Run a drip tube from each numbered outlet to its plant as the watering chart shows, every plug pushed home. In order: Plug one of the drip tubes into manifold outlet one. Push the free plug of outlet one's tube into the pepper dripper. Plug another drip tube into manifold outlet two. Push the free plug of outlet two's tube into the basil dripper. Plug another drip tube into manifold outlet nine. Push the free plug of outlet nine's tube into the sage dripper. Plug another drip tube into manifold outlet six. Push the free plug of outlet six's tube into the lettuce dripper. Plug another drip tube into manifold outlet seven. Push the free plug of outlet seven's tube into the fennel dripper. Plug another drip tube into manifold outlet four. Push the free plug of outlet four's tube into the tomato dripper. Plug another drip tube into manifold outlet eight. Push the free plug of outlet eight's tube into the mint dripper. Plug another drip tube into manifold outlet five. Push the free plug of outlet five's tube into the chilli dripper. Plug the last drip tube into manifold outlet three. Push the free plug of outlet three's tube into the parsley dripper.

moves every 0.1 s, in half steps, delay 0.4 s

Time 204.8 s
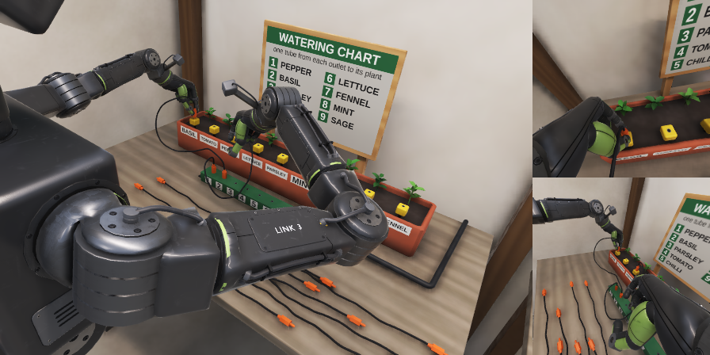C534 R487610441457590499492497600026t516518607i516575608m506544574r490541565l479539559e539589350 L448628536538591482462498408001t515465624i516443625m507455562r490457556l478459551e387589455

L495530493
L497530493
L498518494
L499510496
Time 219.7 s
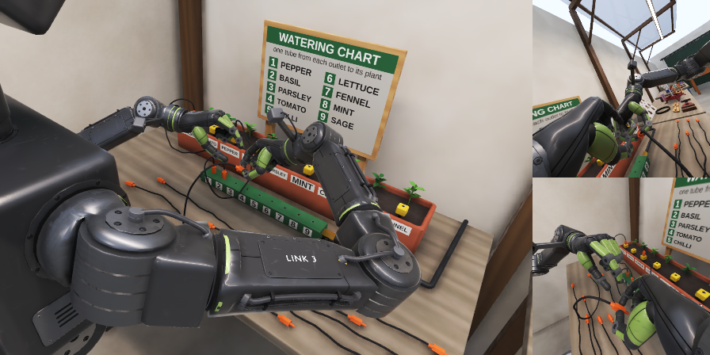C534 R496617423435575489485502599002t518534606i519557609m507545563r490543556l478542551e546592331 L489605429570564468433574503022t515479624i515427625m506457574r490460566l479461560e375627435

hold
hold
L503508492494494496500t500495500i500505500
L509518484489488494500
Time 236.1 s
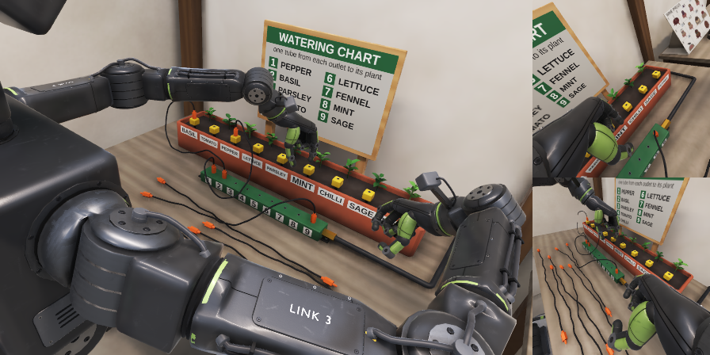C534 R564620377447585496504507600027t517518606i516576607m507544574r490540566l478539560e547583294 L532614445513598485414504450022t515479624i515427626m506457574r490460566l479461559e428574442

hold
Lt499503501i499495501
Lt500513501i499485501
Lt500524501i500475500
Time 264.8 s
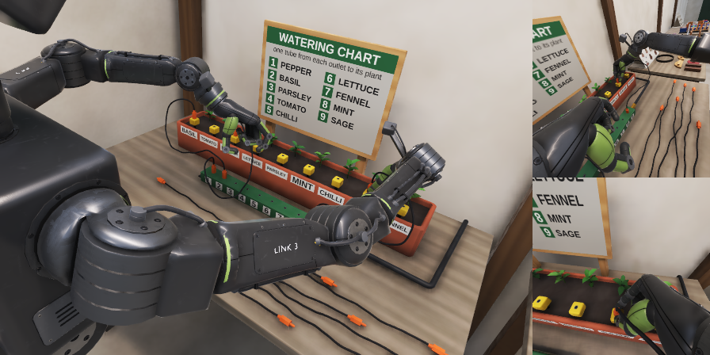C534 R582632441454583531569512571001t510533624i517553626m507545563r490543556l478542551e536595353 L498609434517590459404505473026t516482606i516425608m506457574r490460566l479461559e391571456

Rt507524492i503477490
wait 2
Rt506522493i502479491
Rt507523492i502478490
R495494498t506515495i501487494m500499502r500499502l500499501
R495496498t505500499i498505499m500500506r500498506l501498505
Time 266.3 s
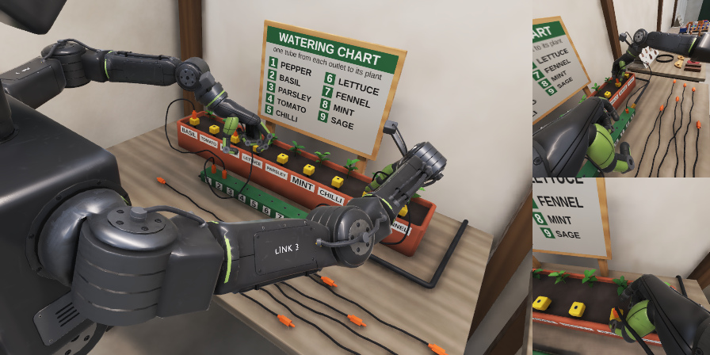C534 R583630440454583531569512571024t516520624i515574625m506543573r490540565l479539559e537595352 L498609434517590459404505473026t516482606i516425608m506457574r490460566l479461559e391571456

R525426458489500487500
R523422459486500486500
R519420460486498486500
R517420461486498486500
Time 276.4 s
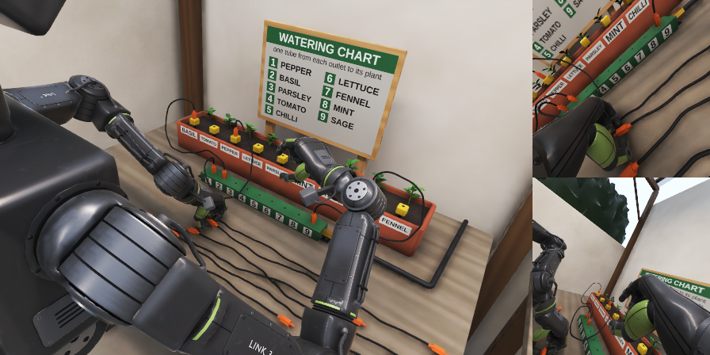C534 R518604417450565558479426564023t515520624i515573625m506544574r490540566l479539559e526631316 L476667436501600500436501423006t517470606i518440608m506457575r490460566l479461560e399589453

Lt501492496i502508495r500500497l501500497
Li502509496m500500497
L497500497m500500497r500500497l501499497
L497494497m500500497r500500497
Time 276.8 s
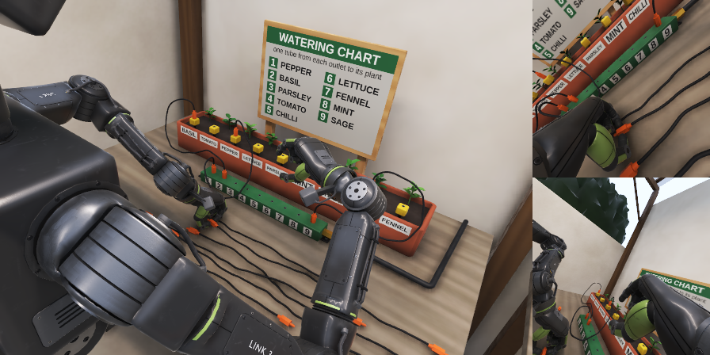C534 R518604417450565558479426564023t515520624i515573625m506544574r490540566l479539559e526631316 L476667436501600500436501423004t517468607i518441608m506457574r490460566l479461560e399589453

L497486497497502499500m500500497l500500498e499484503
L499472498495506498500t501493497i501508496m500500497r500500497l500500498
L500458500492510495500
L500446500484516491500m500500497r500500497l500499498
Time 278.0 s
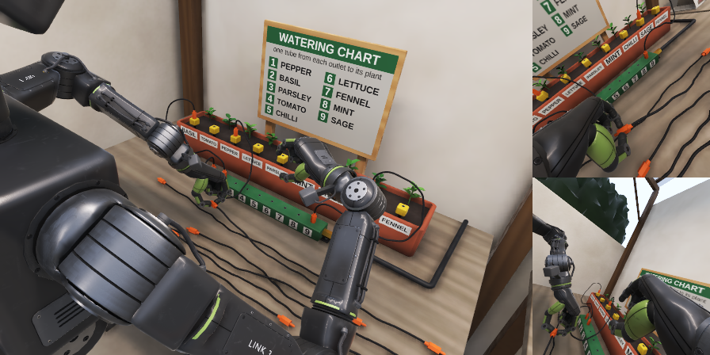C534 R518604417450565558479426564023t515520624i515573625m506544574r490540566l479539559e526631316 L478646435509597477418494443001t518466606i519444608m506456564r490459557l478459552e384573456

R447498525 L523438487475528486500
R433500522 L523440487475528486500
R429502515500500500500 L521440488475526486500
R435506504 L516448487479522489500
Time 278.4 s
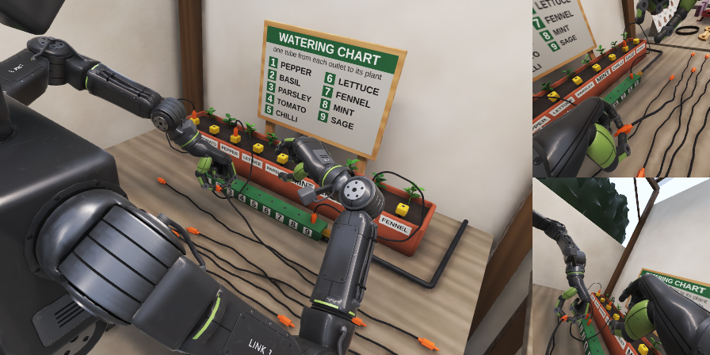C534 R516605418450565558479426564023t515520624i515573625m506544574r490540566l479539559e525631318 L483633433511590457408493461001t518466606i519444608m506456563r490458557l478458551e382569456

R445506496 L515460488484518491500
R459506494 L510476492489512494500
R473504496 L503490497
R484502498 L499496498
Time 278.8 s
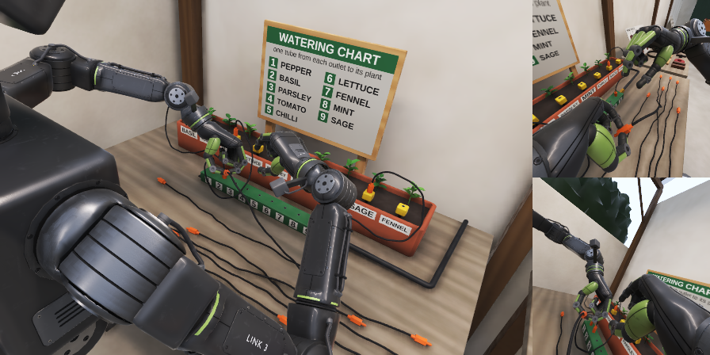C534 R502605423450565557479426564023t515520624i515573625m506544574r490540566l479539559e522634320 L488620430510579440402497480001t518466606i519444607m506456563r490458556l478458551e385576456

hold
hold
hold
hold
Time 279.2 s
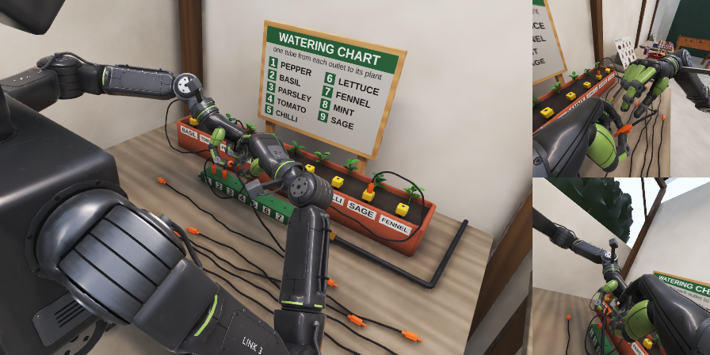C534 R495607422450565558479426564023t515520624i515573625m506544574r490540566l479539559e520636319 L489615429508575434401499488001t518466606i519444607m506456563r490458556l478458551e386578456

hold
R501498497 L499498496
hold
L499498498
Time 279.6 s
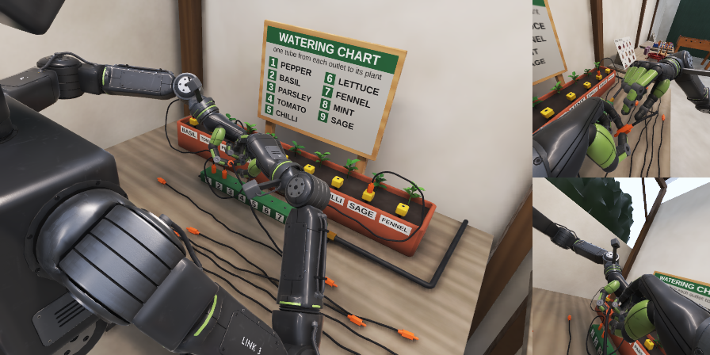C534 R494607422450565558479426564023t515520624i515573625m506544574r490540566l479539559e520636319 L490615429508575434401499488001t518466606i519444607m506456563r490458556l478458551e387578456

hold
hold
hold
hold
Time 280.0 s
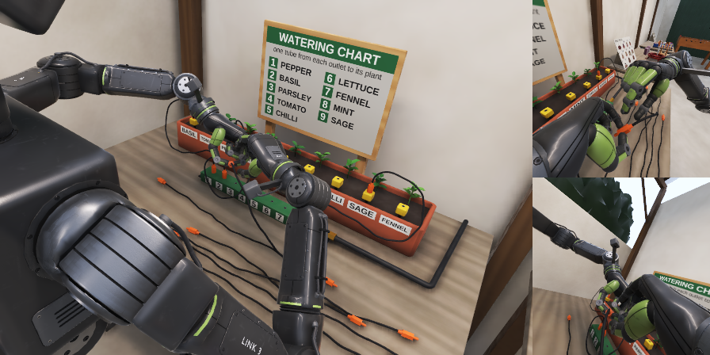C534 R495607422450565558479426564023t515520624i515573625m506544574r490540566l479539559e520636319 L490615428508575434401499488001t518466606i519443608m506456563r490458556l478458551e387578456

hold
hold
hold
hold
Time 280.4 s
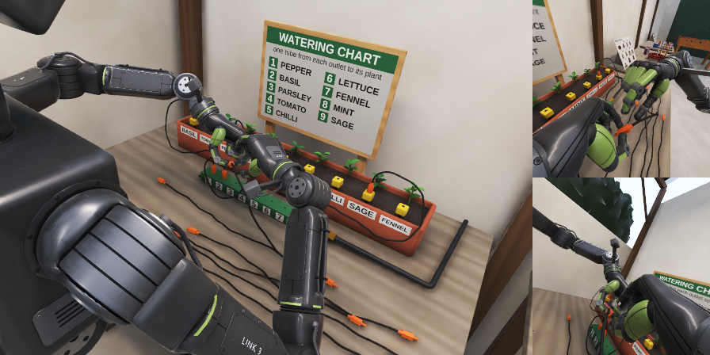C534 R495607422450565558479426564023t515520624i515573625m506544574r490540566l479539559e520636319 L490615428508575434401499488001t518466606i519443608m506456563r490458556l478458551e387578456

hold
hold
hold
R490504502502500499500t500505500i500496500
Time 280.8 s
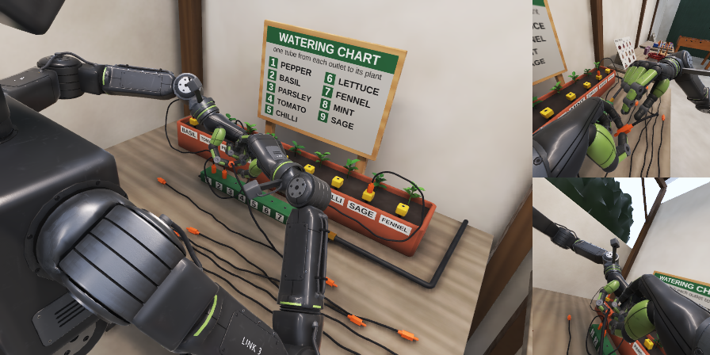C534 R495607422450565558479426564023t515520624i515573625m506544574r490540566l479539559e520636319 L490615428508575434401499488001t518466606i519443608m506456563r490458556l478458551e387578456

R481512505504502499500
R478516509506502498500i500496500
R480518510506502498500t500504500i500496500
R487514510506504498500t500504500i500496500
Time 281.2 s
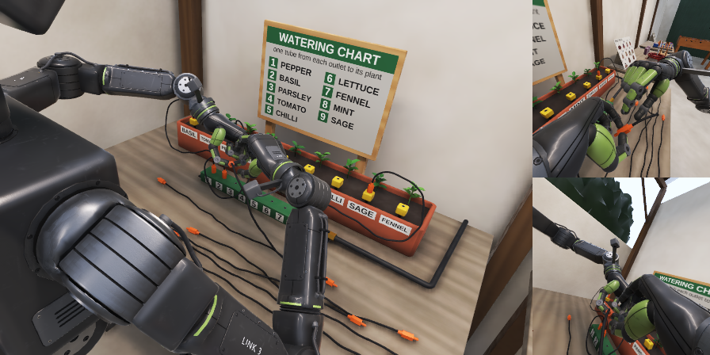C534 R495607422450565558479426564023t515521624i515573625m506544574r490540566l479539559e519636319 L490615428508575434401499488001t518466606i519443608m506456563r490458556l478458551e387578456

R494510507506504498500i499496500
R497502503t500505499i500495499r500500499
Rt499501500i499498500r499500500
Rt500506498i501494498m500500499r500500499l500500499
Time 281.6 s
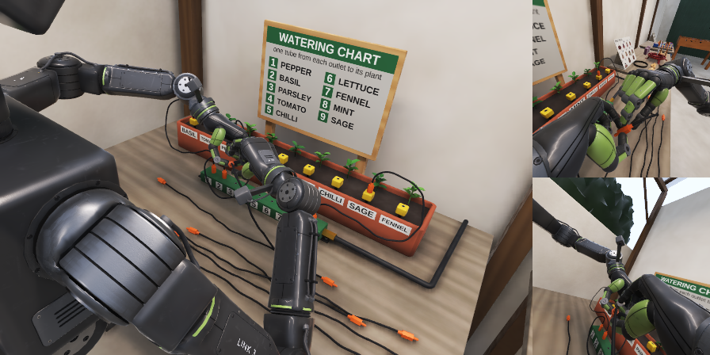C534 R490611425452563561479424562015t516526624i516568625m506544574r490540566l479539559e515639319 L490615428508575434401499488001t518466606i519443608m506456563r490458556l478458551e387578456

R499498498t500498500i500501500m500500501r500500501l501500500
Lt500492496r500499500
Ri499503501m500500501l500500501
hold
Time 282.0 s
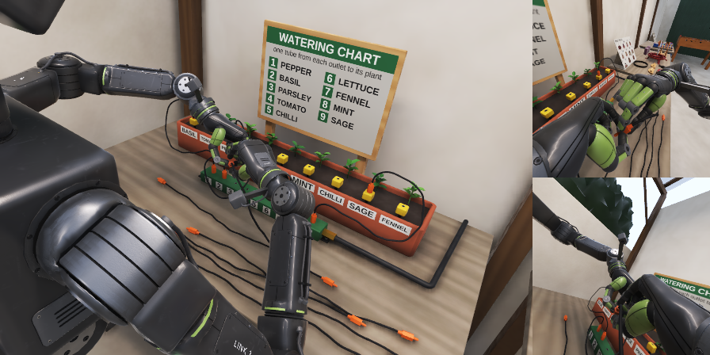C534 R490612426453562563479423560009t515530624i515564625m506544574r490540566l478539559e514640319 L490615428508575434401499488001t518466606i519443608m506456563r490458556l478458551e387578456

hold
hold
Rt500504500i501496500
hold
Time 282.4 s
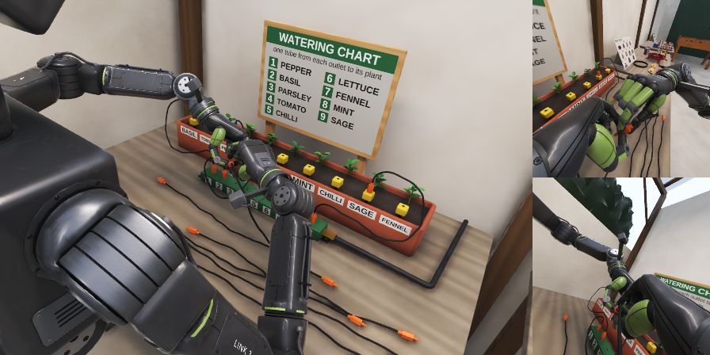C534 R490612426453562563479423560011t515529624i515565625m506544575r490540567l479539560e514640319 L490615428508575434401499488001t518466606i519443608m506456563r490457556l478458551e387578456

Ri500496500
Rt500503500i500496500
Rt500503500i500496500
Ri500496500
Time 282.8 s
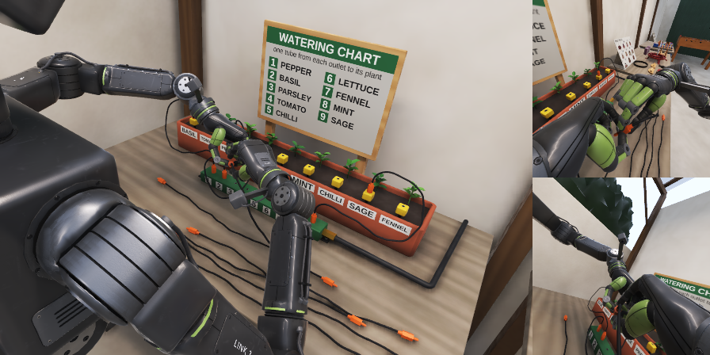C534 R490612426453562563479423560009t515530624i516564625m506544574r490540567l478539560e514640319 L490615428508575434401499488001t518466606i519443608m506456563r490457556l478458551e387578456

Rt499498500i500495500
Rt500504499i501496499r500500499l501500499
Rt501512497i502489496m500500497r500500497l501500498
Rt502520493i503483492l501500497
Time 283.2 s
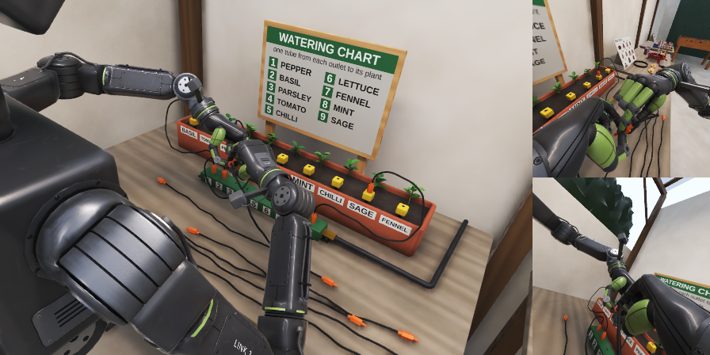C534 R490612426453562563479423560003t516533624i516559625m506544574r490540567l478539560e514640319 L490615428508575434401499488001t517466606i519443608m506456563r490457556l478458551e387578456

Rt502520493i503483492m500500497r500500497
Rt502520493i504482493m500500497r500500497l501500497
Rm500500497r500500497
Rm500500497r500500497l501501498
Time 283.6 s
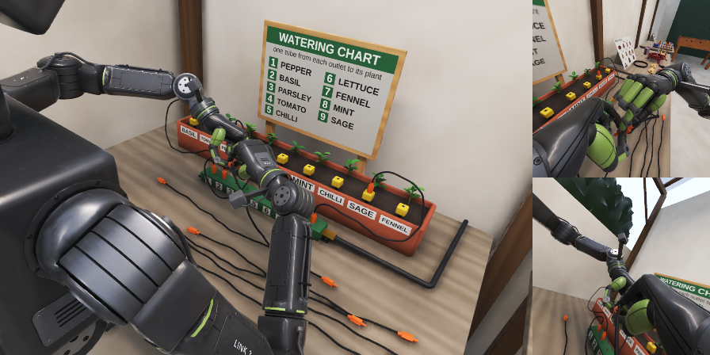C534 R490612426453562563479423560002t515534624i516557625m506544573r490540565l479539559e514640319 L490615428508575434401499488001t517466606i519443608m506456563r490457556l478458551e387578456

Ri499481492m500500497r500500497l500500498
hold
Rt503519493m500500497r500501497l500500498 Lt501491494i501507497
hold
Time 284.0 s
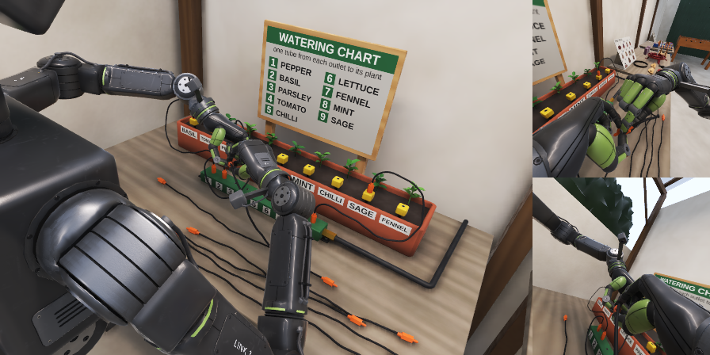C534 R490612426453562563479423560000t516535624i522557626m506544569r490540561l479539555e514640319 L489615428508575434401499488002t517467607i519444607m506456563r490457556l478458551e386578456

Rt504519493m500500497l500501498
R497498499500498500500
R497498499500494496500t505519493m500501498r499501499l500501499
R497496497503492490500
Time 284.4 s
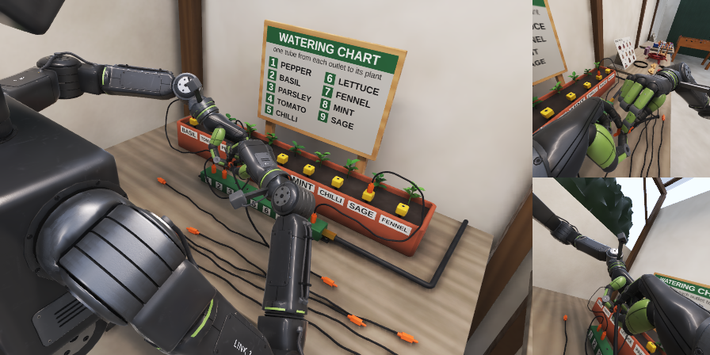C534 R490612426453562563479423560000t515535624i520557626m506544566r490540558l479539553e514640319 L490615428508575434401500487002t518467607i520444607m506456563r490457556l478458551e386578456

R495496498502488484500
R493498498501484480500r500501499l500501499
R493498498501484480500
R493498498501486485500
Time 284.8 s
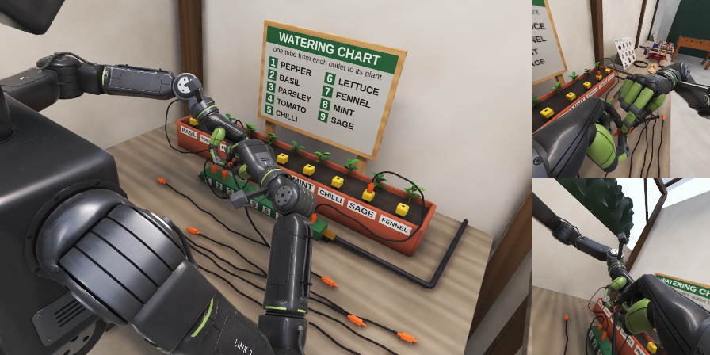C534 R490612426453563562476423560001t516535624i520557626m506544563r490541557l479540552e515639320 L489615428508575434401499488002t518467607i520444607m506456563r490457556l478458551e386578456

R494498496500490489500
R494498496t504520492r500501500
hold
hold
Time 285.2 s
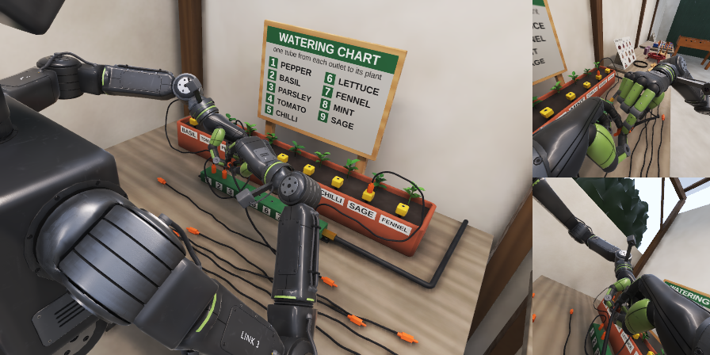C534 R490612426456568558460427555001t517535624i520557626m506545563r490542556l478541551e519635323 L489615428508575434401499488002t517467607i520444607m506456563r490457556l478458551e386578456

Rt502510497i499490496 Li500506497
Rt499500500i500499500r500499500
Rt500498500i501502500
Rt500496500i501504500
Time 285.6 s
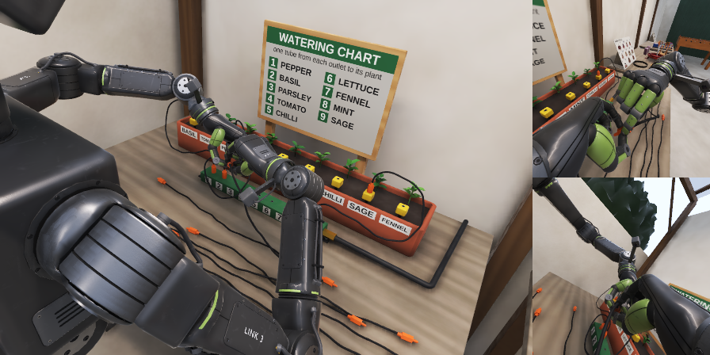C534 R490612426456570557456428554001t518535624i520557626m506545563r490543556l478542551e520635324 L489615428508575434401500488002t518467607i520444608m506456563r490457556l478458551e386579456

Rt500491500i500512500m500499503r500499502l500499501
Rt499486500i499517500m500499506l500499503
Rt499491500i496516499r500499506l501497504
Rt498496500i496506500m500500506r500499504l501499506
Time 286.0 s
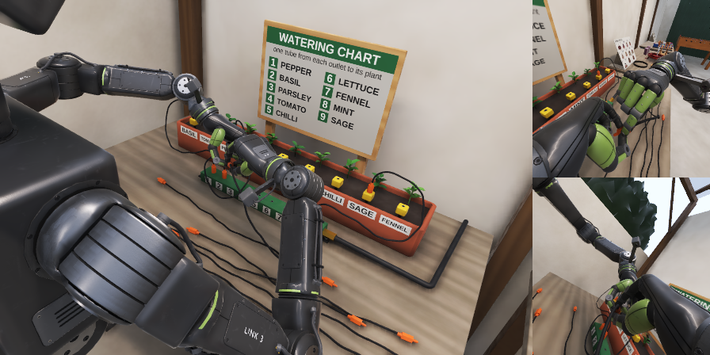C534 R490612426456570557456428554005t517532624i520558626m506545563r490542556l478542551e520635324 L489615428508575434401500487001t517466606i518443608m506456563r490457556l478458551e386578456

Rt499500500i496500500m500500505l500500504
Ri498497500m500500505r500500502l500500503
Rr500500502l500500502
hold
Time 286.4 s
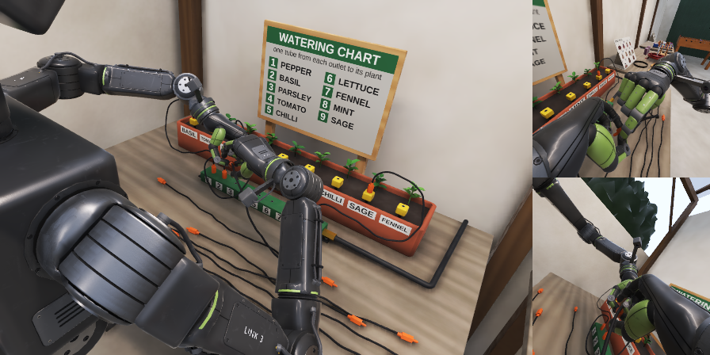C534 R489612426456570556456428554024t516520624i518575625m506544569r490541560l478539554e520635324 L490615428508575434401499488001t518466606i518443608m506456563r490457556l478458551e387578456

Rr500500502l501500502
R499496496499502503500r500500502
R501492491497506508500r500500502
R506488487495510515500
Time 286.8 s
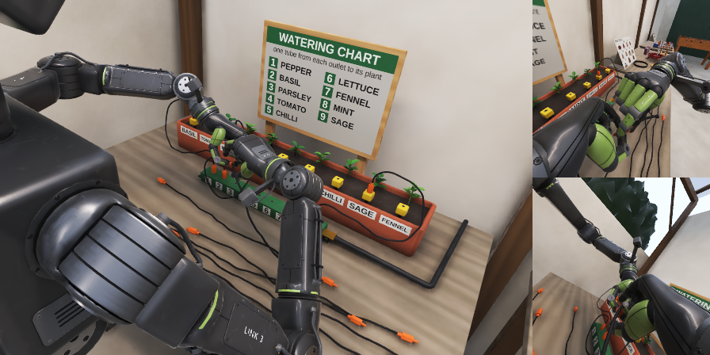C534 R489612426456570556456428554023t515521625i515573625m506544574r490540563l478539558e520635324 L490615428508575434401499488001t518466606i518443608m506456563r490457556l478458551e387578456

R514484486493512520500
R521480488493512522500
R520482490494512517500
R515488494494508511500
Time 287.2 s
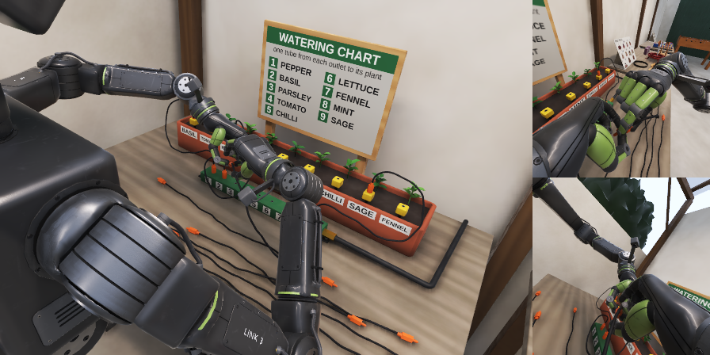C534 R490611424454568557463427558023t515521625i515573625m506544574r490540565l479539560e520635322 L490615428508575434401499488001t518466606i518443608m506456563r490457556l478458551e387578456

R507492497497504508500
hold
hold
hold
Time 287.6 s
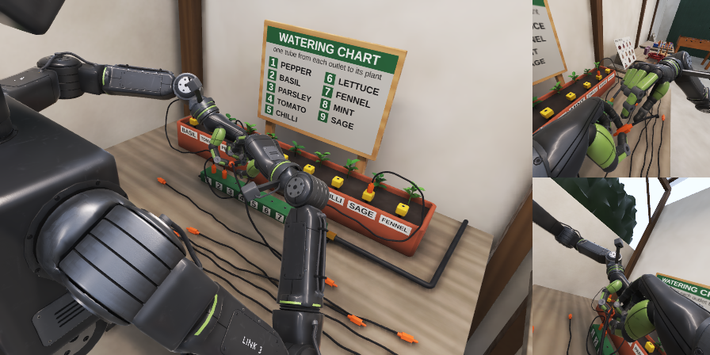C534 R494607422450565557477426564023t515521625i515573625m506544574r490540566l479539560e520635319 L490615428508575434401499488001t518466606i518443608m506456563r490457556l478458551e387578456

R490504502503500497500t500505500i500496500 Lt500494496i501507497
R483510507505500496500 Lt500495497i501506498
R480514510507502495500t500505500i500496500
R481516512509502495500t500505500i500495500
R487512510507502495500 Lt500496497i501506497
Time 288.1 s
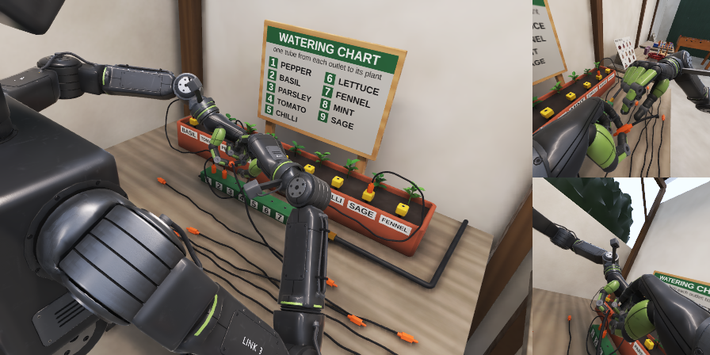C534 R494607423450564558479426564023t515521625i515573625m506544574r490540566l479539560e520636319 L490615428508575434401499488001t518466606i518443608m506456563r490457556l478458551e387578456

R492508507505502496500t500502500i500498500 Lt500496498
Rt500506499i501494499m500500498r500500499l500500498 Li501505497
Rt500502499i500498499m499500500r500500501l500500499
R499498498t500506498i500494498m500500498r500500498l500500498
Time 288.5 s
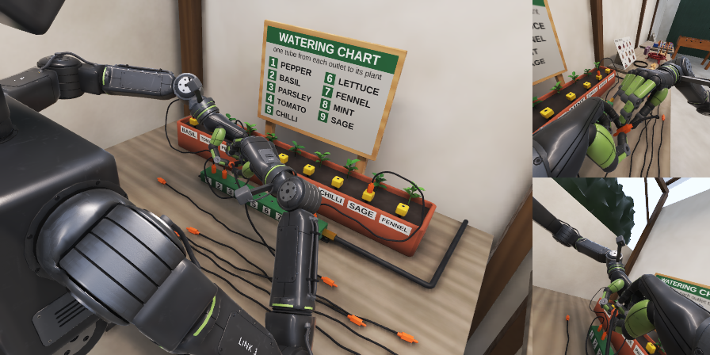C534 R491611425453563561477424560014t515527625i515568625m506544574r490540566l479539560e516638319 L490615428508575434401499488002t518466606i518442609m506456563r490457556l478458551e387578456

Rt499498500i499502500m500500501r500500501l500500501 Lt500497498m500500501
Ri499502501 Lr500500501l500501501
Rt499497501
hold
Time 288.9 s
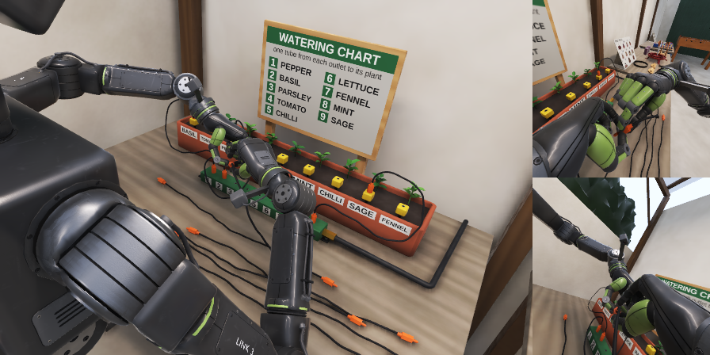C534 R490612426454563563476423559008t516530624i516563625m506544573r490540566l479539559e515639319 L490615428508575434401499488002t518466606i518442609m506456563r490457556l478458551e387578456

hold
hold
Rt500505500i500497500
Rt500506500i500495500
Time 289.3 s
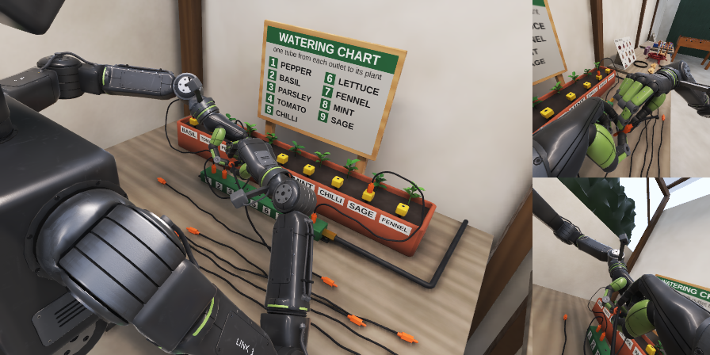C534 R490611426454563563476423559011t515528624i515565625m506543574r490540566l479539559e516639319 L490615428508575434401499488002t518466606i518442608m506456564r490457557l478459552e387578456

Rt500506500
R499498498t501500500i500495500
Ri501495500
Rt500499499i500495500
Ri501495500
Ri501495500
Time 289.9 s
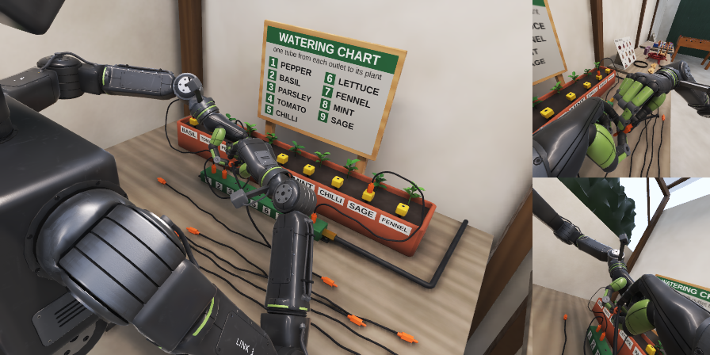C534 R490612426454563563476423559005t515532625i515561625m506544574r490540566l479539559e516639319 L490615429508575434401499488002t518466606i518442608m506456564r490457557l478459552e387578456

Rt501508499i501494498r500500499
Rt502516496i502488495m500500497r500500497l500500498
Rt502523493i503482491l501500497
Rm500500497r500500497
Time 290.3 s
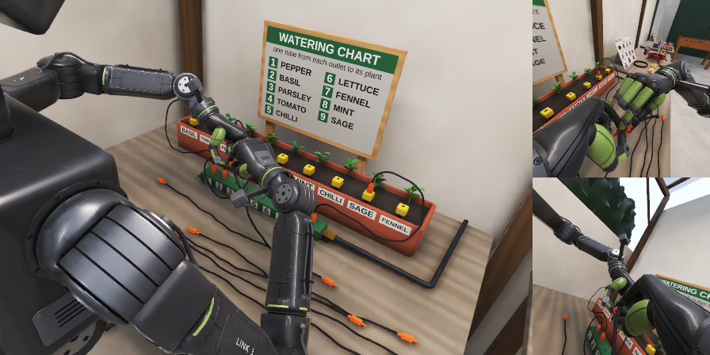C534 R490611426454563563476423559005t515530624i516556626m506544574r490540566l479539559e516639319 L490615428508575434401499488002t518466606i518442608m506456564r490457557l478459552e387578456

Ri504481492m500500497r500500497l501501497
Rm500500497r500500497
Rm500500497r500500497l500500498
Rm500500497r500500497l500500498
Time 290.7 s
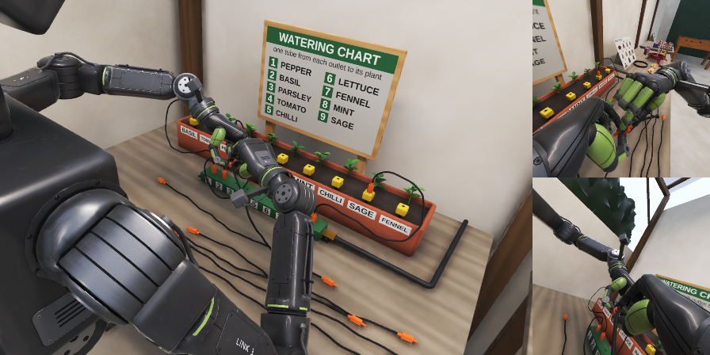C534 R490612426454563563476423559002t515532624i516555625m506544571r490540563l479539557e516639319 L490615428508575434401499488002t518466606i518442608m506456564r490457557l478459552e387578456

hold
Rt503521493m500500497r500501497l500501498
hold
Rm500500497l500501498 Lt499498499
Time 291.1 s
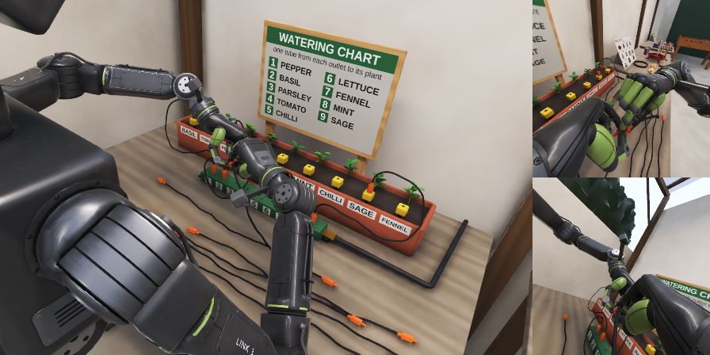C534 R490612426454563563476423559002t515533624i516555625m506544568r491540560l479540555e516639319 L490615428508575434401499488002t518466606i518442608m506456564r490457557l478459552e387578456

Rm500501498r499501499 Lt500499500i501502499
Lt500501500i500499500
Lt500503500i499497500
Rm500500499r500502499l500501499 Lt500505500i499495500
Lt499515500i498484499m500501504r500500502l500500502
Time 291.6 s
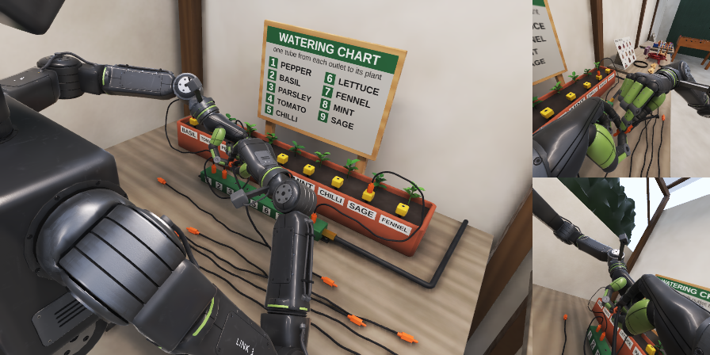C534 R490612426454563563476423559002t515533624i516555625m506544564r491541557l479541552e516639319 L490615429508575434401499488002t517466606i518442608m506456564r490457557l478459552e387578456

Lt498514500i498484499m500500506r500503504l500500503
Lt499510500i499489499m500500506r500503504l501501503
Lt500503500m500500506r500501502
Lr500500502l501502504
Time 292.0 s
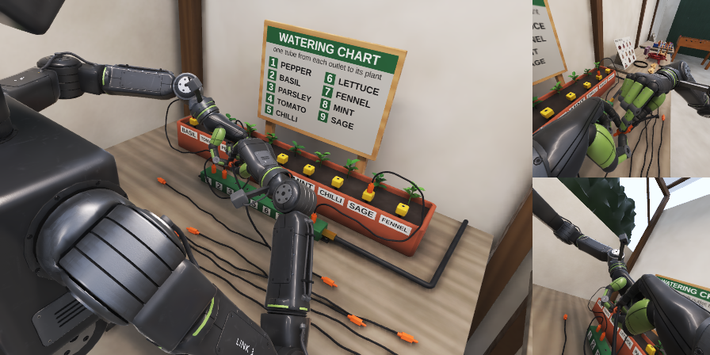C534 R490612426454563563476423559002t515533624i516555626m506545563r490542556l478542551e516639319 L490615429508575434401499488008t517470606i518438609m506456564r490457557l478459552e387578456

Lm500500503r500500502
Lm500500502
L498500501r500500502l500500502
L497504508r500500502
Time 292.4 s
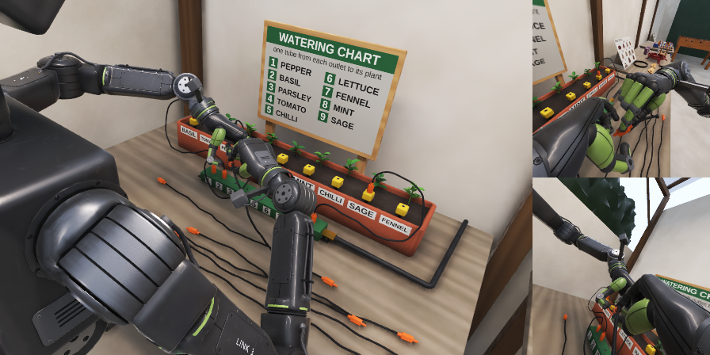C534 R490611426454563563476423559002t515533624i516555626m506545563r490543556l478542550e516639319 L490615428508575434401499488026t516482606i516425608m506456572r490460561l478460555e387578456

L496508517r500500502
L490504530r500500502
L482496541501498502500e492496501
R500500500 L463492549505494502500e468486502
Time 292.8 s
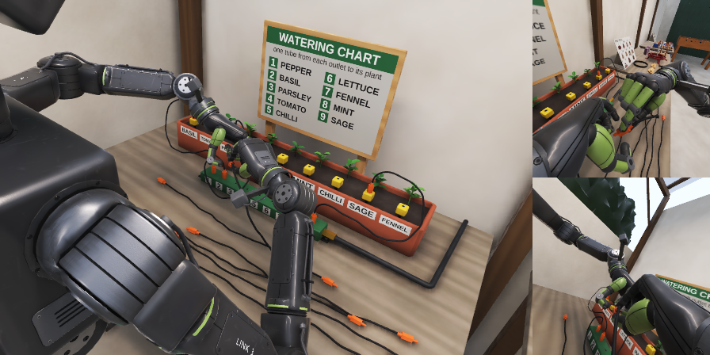C534 R490611426454563563476423559002t515533624i516555626m506545563r490543556l478542550e516639319 L490616429508575434401499488026t517482607i516425608m506456574r490460564l478461559e386579456

R503500501498500501500 L441492551510490505500e447482501
R509504507490504502500 L420498548511486506500e424480497
R518510512482510503500 L408506545514484508500
R529516519475514503500 L408510540514484509500
